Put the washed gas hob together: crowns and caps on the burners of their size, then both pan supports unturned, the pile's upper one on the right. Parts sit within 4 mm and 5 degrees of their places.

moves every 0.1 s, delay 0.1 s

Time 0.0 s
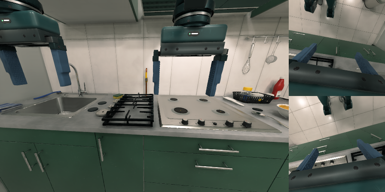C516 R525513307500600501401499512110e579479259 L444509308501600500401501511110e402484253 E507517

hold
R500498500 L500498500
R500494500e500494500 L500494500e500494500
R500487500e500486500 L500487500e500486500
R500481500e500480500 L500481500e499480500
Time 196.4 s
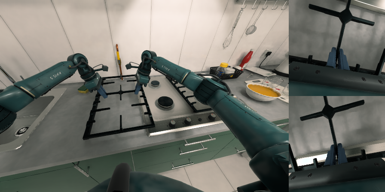C537 R492586372467594494482500598008e563549324 L450586363533594506520500402008e404546291 E489538

R507496499 L506494501
hold
L500494499
hold
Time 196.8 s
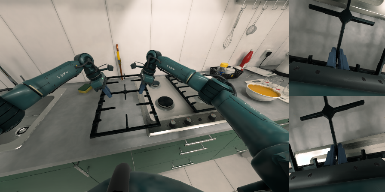C537 R497586373467594494482500598008e566549324 L455586364533594506519500402008e407546292 E489538

hold
B500498500
B500494500
B500489500
B500484500
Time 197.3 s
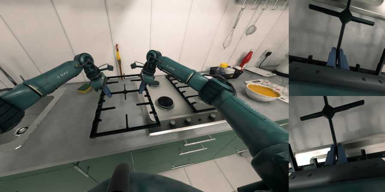C537 R497586373467594494482500598008e567550324 L455586364533594506519500402008e408546293 E489538

B500479500
B500475500
B500472500
B500469500
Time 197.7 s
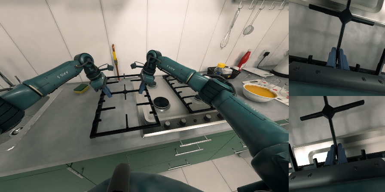C537 R497586373466594494482500598008e567550324 L455586364533594506519500402008e407546292 E489538

B500466501
B500464501
B500463500
B499462500
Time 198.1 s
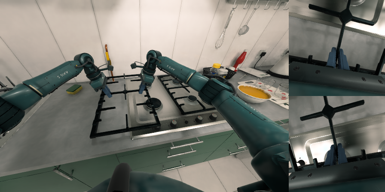C537 R497586373466594494482500598008e566550324 L455586364533594506519500402008e407546292 E489538

B499461500
B500461501
B500462500
B500464500
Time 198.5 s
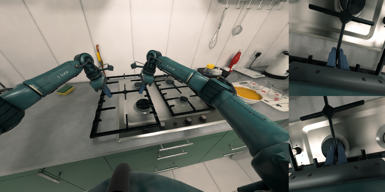C537 R497586373466594494482500598008e568550324 L455586364533594506519500402008e408546293 E489538

B500466500
B500468501
B500471500
B500475500
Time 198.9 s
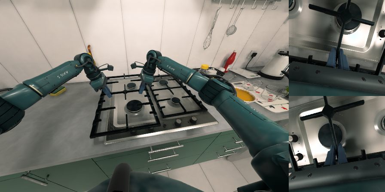C537 R497586373466594494482500598008e566550324 L455586364533594506519500402008e407546292 E489538

B500479500
B500483500
B500488500
B500493500
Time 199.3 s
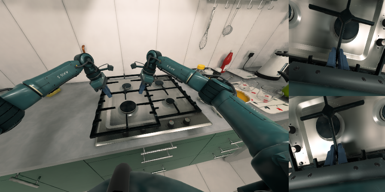C537 R497586373466594494482500598008e566550324 L455586364533594506519500402008e407546292 E489538

R500496498500499500500
hold
hold
hold
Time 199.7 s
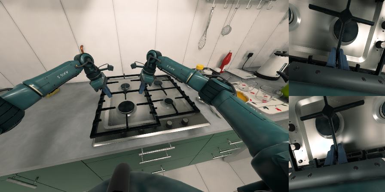C537 R497586373466594494482500598008e566549324 L455586364533594506519500402008e407546292 E489538

hold
R500495503501500501500 L499494502501500500500
R498493508503500501500 L497493507503500501500
R494491517505500501500 L493491516506500501500
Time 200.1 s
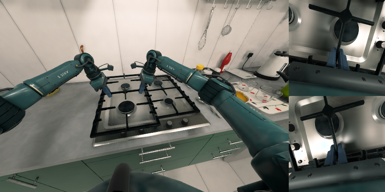C537 R496586374466594494482499598008e566549324 L454586365533594507519500402008e407546293 E489538

R491490524508500502500 L490490524508500501500
R489489530510500502500 L488489530509500502500
R489490532511500503500 L489490531510500502500
R490491530511500503500 L489491529511500502500
